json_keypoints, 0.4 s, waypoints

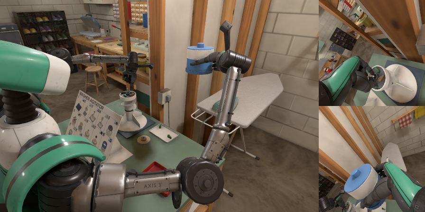R 624 -152 523, 8 93 -37, 100 -9 -1, 91, tips 15 -11 123, 20 96 126, 4 95 126, -13 93 122, -28 94 107. L 596 300 275, -14 10 -99, -57 -82 0, 6, tips 15 -32 124, 16 -61 125, 6 -44 74, -10 -40 66, -22 -40 59. Base. Camera -12 -541 738, 61 61 -50, 71 -71 0
{"right": {"points": [615.0, -263.2, 566.9, 568.8, -147.0, 523.5, 679.5, -156.8, 522.0], "thumb": [14.9, -10.7, 123.5], "index": [20.2, 95.6, 126.2], "middle": [3.6, 95.3, 126.4], "ring": [-12.9, 93.1, 122.3], "little": [-27.8, 94.1, 107.3]}, "left": {"points": [612.2, 287.4, 392.9, 588.2, 288.9, 274.6, 602.8, 310.2, 274.7], "thumb": [15.0, -31.7, 124.0], "index": [15.6, -61.2, 125.5], "middle": [6.0, -43.7, 74.3], "ring": [-9.6, -40.4, 65.9], "little": [-21.6, -39.5, 59.1]}, "base": [0.0, 0.0, 0.000]}

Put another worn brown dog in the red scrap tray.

{"right": {"points": [614.9, -263.1, 567.1, 576.2, -147.6, 523.8, 672.1, -156.1, 522.5], "thumb": [16.4, 24.3, 127.4], "index": [19.9, 75.6, 127.2], "middle": [4.6, 83.1, 125.7], "ring": [-12.8, 89.9, 122.5], "little": [-27.8, 94.9, 107.4]}, "left": {"points": [612.1, 286.2, 352.1, 588.1, 287.7, 233.9, 602.7, 309.0, 234.0], "thumb": [15.4, -32.3, 123.8], "index": [15.5, -59.9, 125.5], "middle": [5.9, -43.7, 73.6], "ring": [-9.7, -40.5, 66.3], "little": [-21.4, -39.5, 59.2]}}
